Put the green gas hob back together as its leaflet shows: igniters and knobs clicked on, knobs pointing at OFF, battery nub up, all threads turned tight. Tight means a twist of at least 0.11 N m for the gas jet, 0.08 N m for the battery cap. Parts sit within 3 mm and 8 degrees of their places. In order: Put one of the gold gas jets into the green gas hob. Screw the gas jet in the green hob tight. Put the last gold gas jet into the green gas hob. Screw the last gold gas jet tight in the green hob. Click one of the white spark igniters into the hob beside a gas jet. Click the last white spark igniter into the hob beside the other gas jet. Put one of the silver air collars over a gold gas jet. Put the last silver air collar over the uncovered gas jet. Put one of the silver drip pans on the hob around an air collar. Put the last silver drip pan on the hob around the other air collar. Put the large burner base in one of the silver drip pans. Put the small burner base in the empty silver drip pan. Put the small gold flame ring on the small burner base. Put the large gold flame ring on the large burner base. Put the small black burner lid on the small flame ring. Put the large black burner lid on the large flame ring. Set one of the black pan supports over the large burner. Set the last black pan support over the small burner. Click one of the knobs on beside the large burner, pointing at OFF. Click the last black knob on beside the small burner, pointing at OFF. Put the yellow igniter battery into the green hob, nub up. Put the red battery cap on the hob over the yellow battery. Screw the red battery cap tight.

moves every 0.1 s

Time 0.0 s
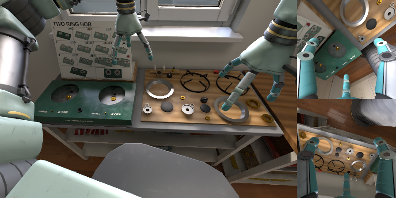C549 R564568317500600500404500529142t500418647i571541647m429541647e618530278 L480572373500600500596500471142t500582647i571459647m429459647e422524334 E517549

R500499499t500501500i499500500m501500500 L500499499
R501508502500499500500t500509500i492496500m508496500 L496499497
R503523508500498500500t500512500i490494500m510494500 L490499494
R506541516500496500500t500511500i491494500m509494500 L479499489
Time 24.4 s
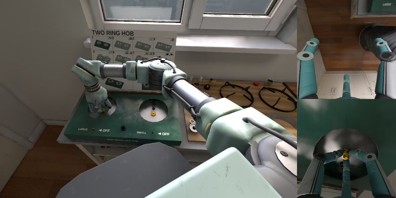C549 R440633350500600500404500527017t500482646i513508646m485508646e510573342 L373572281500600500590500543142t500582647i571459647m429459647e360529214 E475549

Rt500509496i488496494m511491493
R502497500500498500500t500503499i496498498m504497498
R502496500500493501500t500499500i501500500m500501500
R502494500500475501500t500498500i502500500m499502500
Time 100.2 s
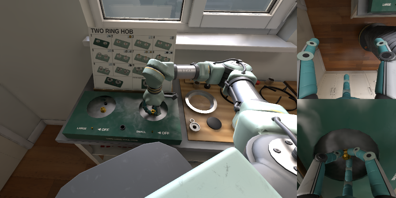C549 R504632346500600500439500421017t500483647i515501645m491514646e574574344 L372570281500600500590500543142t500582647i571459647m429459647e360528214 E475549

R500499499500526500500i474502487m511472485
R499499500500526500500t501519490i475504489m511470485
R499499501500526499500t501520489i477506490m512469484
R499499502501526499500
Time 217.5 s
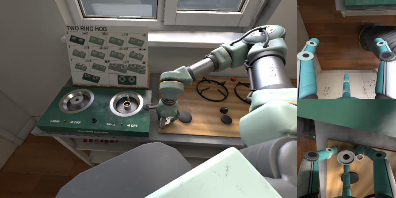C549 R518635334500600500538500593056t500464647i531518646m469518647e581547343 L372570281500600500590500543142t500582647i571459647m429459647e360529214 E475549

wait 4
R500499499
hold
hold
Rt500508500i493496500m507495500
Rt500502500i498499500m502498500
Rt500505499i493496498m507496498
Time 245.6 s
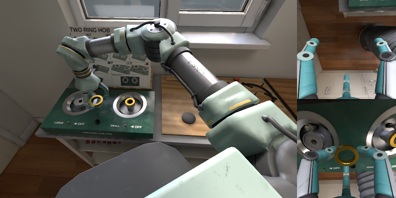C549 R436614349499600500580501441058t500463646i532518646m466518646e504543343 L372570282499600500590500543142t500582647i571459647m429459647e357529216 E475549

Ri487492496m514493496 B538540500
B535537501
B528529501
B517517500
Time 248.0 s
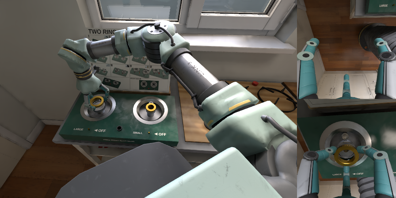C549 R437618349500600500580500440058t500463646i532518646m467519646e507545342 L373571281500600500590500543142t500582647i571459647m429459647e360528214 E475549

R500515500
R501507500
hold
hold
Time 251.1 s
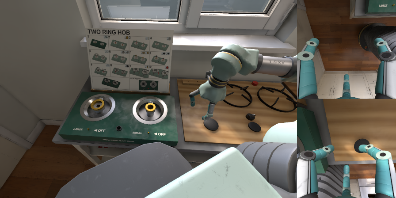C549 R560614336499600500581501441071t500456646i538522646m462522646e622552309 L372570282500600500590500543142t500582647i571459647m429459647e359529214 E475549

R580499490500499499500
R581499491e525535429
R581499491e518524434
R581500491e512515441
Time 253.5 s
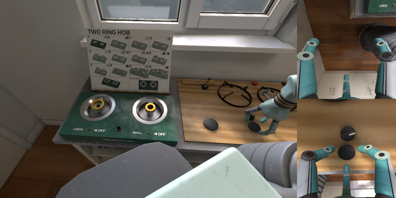C549 R623633329500600500581500442065t500459646i535520646m465520646e635572260 L372571282500600500590500543142t500582647i571459647m429459647e359529215 E475549

R500515498t500501500i499499500m501499500
R500508499t500506499i494497499m506496499
R500504499t500499501i501501501m499501501
Rm499501501
Ri503502501m498502501
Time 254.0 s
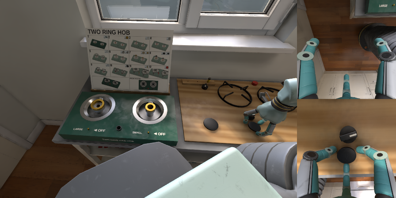C549 R623636329500600500581500442058t500462647i532518646m468518646e634574259 L372570282500600500590500543142t500582647i571459647m429459647e359529215 E475549

Rm497502501
Rt500504500i498498501m502498501
Rt500508500i495497500m505497500
Rt500504499i496497499m505497499
Rt500507498i489494497m511494497
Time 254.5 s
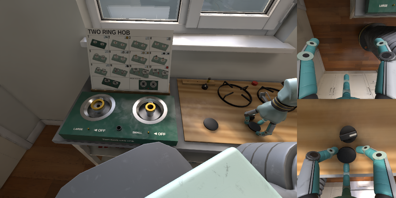C549 R623636329500600500581500442052t500467647i530517646m469518647e634574259 L372570282500600500590500543142t500582647i571459647m429459647e359529215 E475549

Rt500508497i487493496m514492496
Rm511494497
Ri490494497m510494497
hold
R500497499
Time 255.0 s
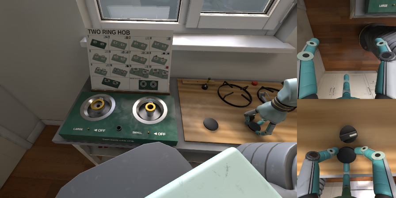C549 R623636329500600500581500442047t500469646i527516646m472516646e634574259 L372570282500600500590500543142t500582647i571459647m429459647e359529215 E475549

R500483499
R497465500e503486501
R485447502e504481506
R469440503e503480516
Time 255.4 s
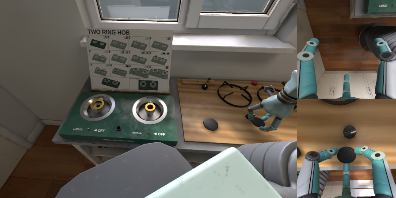C549 R620624329500600500581500442047t500469646i527515646m472516646e635570259 L372570282500600500590500543142t500582647i571459647m429459647e359529215 E475549

R449449506500501500500
R435464508
R426480510e497495547
R423489510i491493497m510495497e493496555
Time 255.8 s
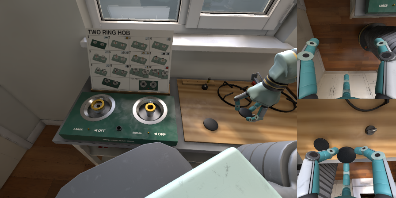C549 R598612332500600500581500441047t500469646i527515646m472516646e635565271 L372571282500600500590500543142t500582647i571459647m429459647e359529215 E475549

R422495510500501501500e487491563
R421497510e483483567
R421498510500501501500
R421498510500501501500
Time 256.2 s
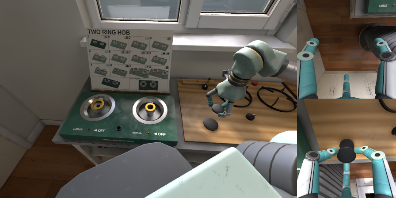C549 R569611336501600500580500440047t500469646i528515646m473516646e629560295 L372570282500600500590500543142t500582647i571459647m429459647e359529215 E475549

R421499510
R421499510500501501500
R421499510500501501500
R420499510
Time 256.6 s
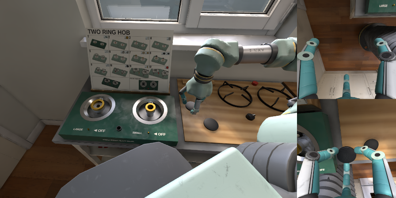C549 R542611340501600500580499440047t500469646i528515646m473516646e612544321 L372571282500600500590500543142t500582647i571459647m429459647e359529215 E475549

R420499511500501502500
R421499510500501502500m508494497e423485550
R426499510e427489540
R434499509
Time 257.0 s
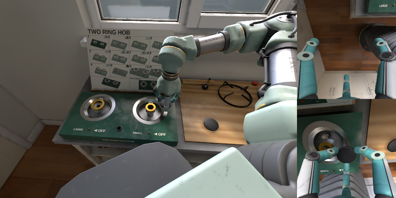C549 R514611343501600500579499439047t500468646i528514646m473515646e586538340 L372571281500600500590500543142t500582647i571459647m429459647e360529214 E475549

R446498507
R459498505
R476498503
hold
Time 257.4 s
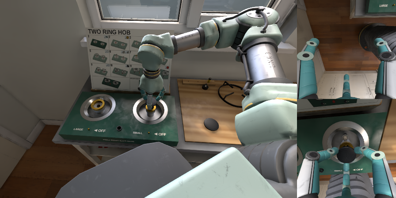C549 R500611345500600500579500439047t500468646i528514646m473515646e570537346 L372571281500600500590500543142t500582647i571459647m429459647e360529214 E475549

hold
hold
hold
hold
hold
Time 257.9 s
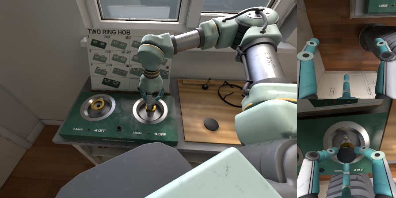C549 R500611345500600500579500439047t500468646i528514646m473515646e569537346 L372571281500600500590500543142t500582647i571459647m429459647e360529214 E475549

hold
R502499499
hold
hold
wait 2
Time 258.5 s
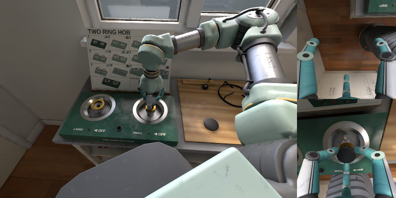C549 R501611345500600500579500439047t500468646i528514646m473515646e570537346 L372571281500600500590500543142t500582647i571459647m429459647e360529214 E475549

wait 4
R501511499500500499500
R500522499
R501525498
R501517499i489494496m508494498
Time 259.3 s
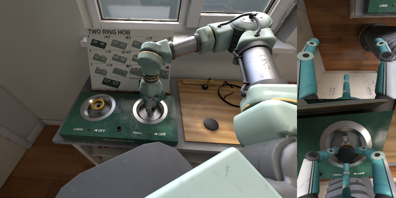C549 R500618345501600500579499439047t500468646i528514646m473515646e568541347 L372571281500600500590500543142t500582647i571459647m429459647e360529214 E475549

R501507499
R501502499
hold
hold
hold
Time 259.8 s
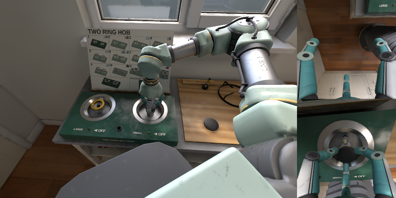C549 R500620345501600500579499439047t500468646i527515646m472515646e568542347 L372571281500600500590500543142t500582647i571459647m429459647e360529214 E475549

Rt500504499i495497498m504497499
R501498499t500499500i499500500m501500500
R501497499t500499500i501501500m499501500
R502494499t500498500i502501500m498501500
R507484498t500497500i503502500m497502500
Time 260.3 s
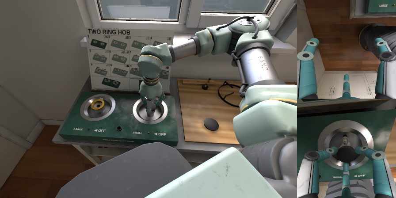C549 R501619345501600500579499439051t500466646i529516646m470516647e568542347 L372571281500600500590500543142t500582647i571459647m429459647e360529214 E475549

R516474497t500492500i507504500m493505500
R536472493t500489500i511507500m489507500
R555477490t500491500
R569486487
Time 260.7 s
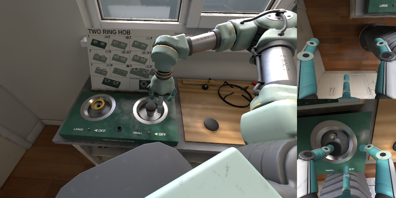C549 R514610343500600500579500439074t500455646i539522646m460522647e580537343 L372571281500600500590500543142t500582647i571459647m429459647e360529214 E475549

R574492486t500497501i503502501
R574497486
R574499486500499500500
R573502486
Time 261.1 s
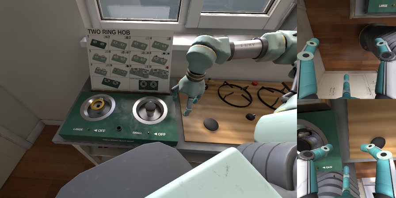C549 R540609338499600500579501439078t500453647i541524647m459523647e606542327 L372570282500600500590500543142t500582647i571459647m429459647e359529214 E475549

R572505486
R570513486
R566522487
R554533489e527536446
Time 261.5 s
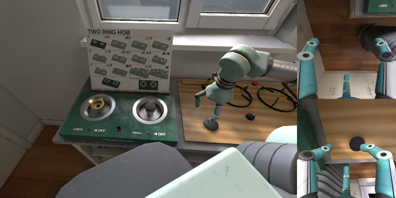C549 R565615334499600500580501439078t500453647i541524647m459523647e626555303 L372570282500600500590500543142t500582647i571459647m429459647e359529215 E475549

R539539492e517524461
R523539496e508509480
R512533498
R505520498
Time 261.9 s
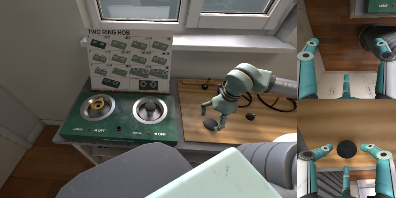C549 R573628332500600500580500439078t500453647i541524647m459523647e630561292 L372571282500600500590500543142t500582647i571459647m429459647e359529215 E475549

R501508499
hold
R500499499
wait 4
R499498499
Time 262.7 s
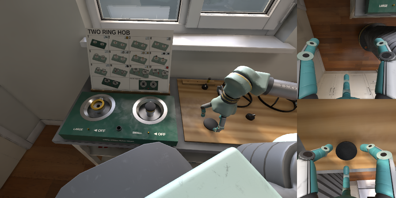C549 R573630332500600500580500439078t500453647i541524647m459523647e630561292 L372571282500600500590500543142t500582647i571459647m429459647e359529215 E475549

hold
hold
hold
R500507498
R500515497500499500500e500495504
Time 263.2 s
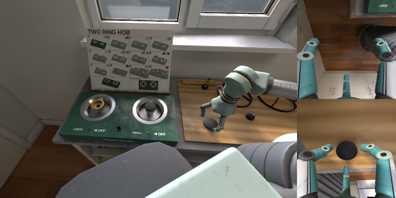C549 R573630332500600500580500439078t500453647i541524647m459523647e630561293 L372571282500600500590500543142t500582647i571459647m429459647e359529215 E475549

R500519496e498493507
R500516498
R500509499
hold
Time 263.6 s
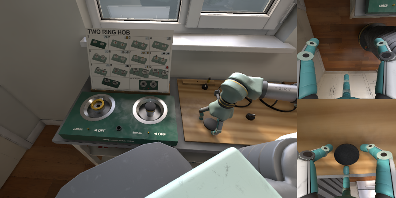C549 R573636332501600500580500440078t500453647i541524647m459523646e630559294 L372570282500600500590500543142t500582647i571459647m429459647e359529215 E475549

hold
hold
Rt500504500i496498500m504498501
Rt500512500i490494500m510494500
Rt500504499i495497499m505498499
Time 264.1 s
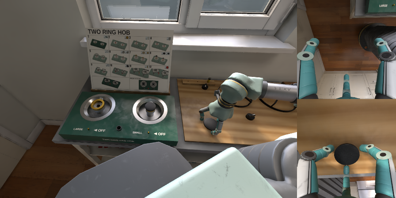C549 R573636332500600500580500440070t500458647i538522647m462522647e630559295 L372570282500600500590500543142t500582647i571459647m429459647e359529215 E475549

Rt500507498i490494498m511494498
Rt500510498i486492497m514492497
Rt500510498
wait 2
R500502499
R500507499
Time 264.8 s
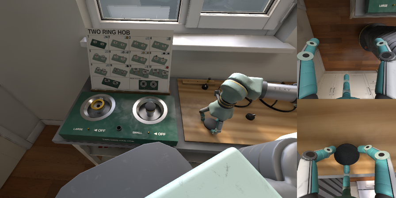C549 R573636332500600500580500440063t500461646i535520646m466520646e630559295 L372570282500600500590500543142t500582647i571459647m429459647e359529215 E475549

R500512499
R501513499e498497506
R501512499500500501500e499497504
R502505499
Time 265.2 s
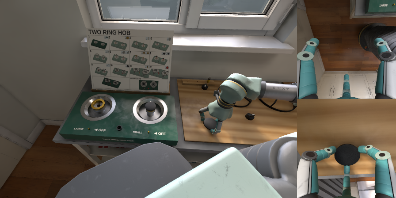C549 R573636333500600500580500440063t500462645i535521645m466521645e630558296 L372571282500600500590500543142t500582647i571459647m429459647e360529216 E475549

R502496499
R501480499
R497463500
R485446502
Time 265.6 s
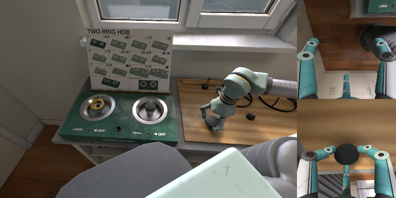C549 R572628332500600500580500440062t500461646i534520646m466520646e630558293 L372570282500600500590500543142t500582647i571459647m429459647e359528214 E475549

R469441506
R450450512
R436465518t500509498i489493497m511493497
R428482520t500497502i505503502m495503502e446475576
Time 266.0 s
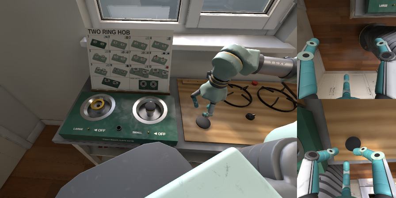C549 R554612337500600500580500440039t500470644i523513644m477513643e622553309 L372570282500600500590500543142t500582647i571459647m429459647e359528215 E475549

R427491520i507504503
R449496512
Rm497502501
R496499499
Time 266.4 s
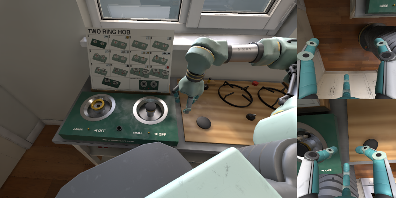C549 R538611341500600500580500440054t500465646i530517647m470517646e607547327 L372570281500600500590500543142t500582647i571459647m429459647e360528214 E475549

hold
hold
R500499500
Rt500498500i502501500m498501500
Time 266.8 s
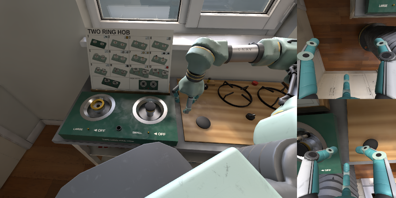C549 R538611341500600500580500440054t500465646i531517647m470518646e607547327 L372570282500600500590500543142t500582647i571459647m429459647e359528214 E475549

R500499499t500490500i509505500m491505500 L500499499
Rt500488500i510506500m490506500
hold
hold
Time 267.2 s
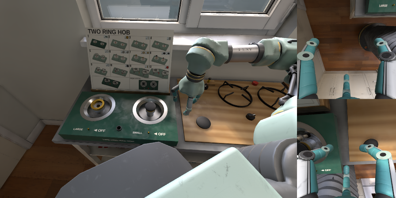C549 R538611341500600500580500440076t500453646i540523647m460523646e607547327 L372570282500600500590500543142t500582647i571459647m429459647e359528214 E475549

Rt500499500
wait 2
R509490497
R521483494
R539483489
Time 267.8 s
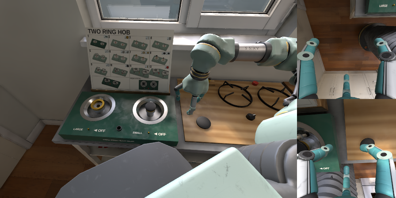C549 R542608340500600500580500440078t500453646i541523647m460523646e610547324 L372570281500600500590500543142t500582647i571459647m429459647e360528214 E475549

R553493486500499500500
R556513485
R550531487500498499500
R534544490
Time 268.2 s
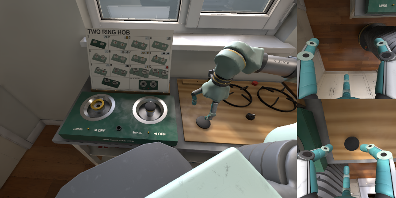C549 R560614336500600500581500441078t500453646i541523647m460523646e623553307 L372570282500600500590500543142t500582647i571459647m429459647e359528215 E475549

R520546494
R509541497
R504532498500500500500
R501519498
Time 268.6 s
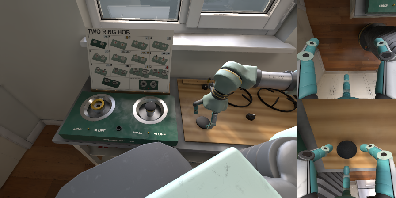C549 R564628335500600500581500442078t500453646i541523647m460523646e626556303 L372570282500600500590500543142t500582647i571459647m429459647e359528215 E475549

hold
hold
hold
R500507499
R501515498
